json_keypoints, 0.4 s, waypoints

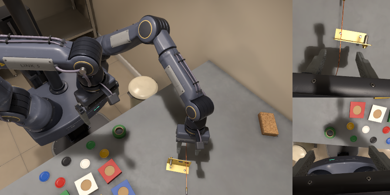R 377 -16 300, 0 0 -100, 0 -100 0, 110. L 641 146 92, 15 -21 -97, -81 -59 0, 60. Base. Camera 711 -187 851, -38 44 -81, 74 67 1
{"right": {"points": [376.9, -15.8, 419.9, 376.8, 49.0, 299.8, 376.6, -81.0, 299.9]}, "left": {"points": [623.2, 170.9, 207.9, 609.0, 122.4, 92.0, 673.7, 169.6, 91.9]}, "base": [0.0, 0.0, 0.000]}

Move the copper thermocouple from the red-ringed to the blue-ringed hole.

{"right": {"points": [376.8, -16.0, 419.9, 376.7, 49.0, 299.9, 376.6, -81.0, 299.9]}, "left": {"points": [627.3, 169.2, 156.3, 631.2, 133.7, 40.3, 659.9, 155.0, 40.3]}, "base": [0.1, -0.1, 0.000]}
